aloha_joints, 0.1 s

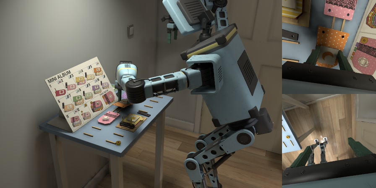R joints 12 137 32 108 -46 81 -144, 439 -305 286, 0 0 -100, 0 -100 0, 110. L joints 109 47 -81 104 78 -98 -36, 514 259 42, 1 12 -99, 100 -5 0, 51. Torso joints 355. Base. Camera -253 1552 813, 41 -80 -44, -89 -45 0
[1.898, 0.815, -1.408, 1.818, 1.362, -1.715, -0.636, 0.46, 0.216, 2.392, 0.553, 1.891, -0.809, 1.420, -2.515, 1.00, 0.355, 0.000, 0.000, 0.000]

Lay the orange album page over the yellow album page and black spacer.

[1.926, 0.915, -1.354, 1.913, 1.434, -1.755, -0.634, 0.38, 0.217, 2.393, 0.554, 1.892, -0.809, 1.420, -2.514, 1.00, 0.356, 0.000, 0.000, 0.000]
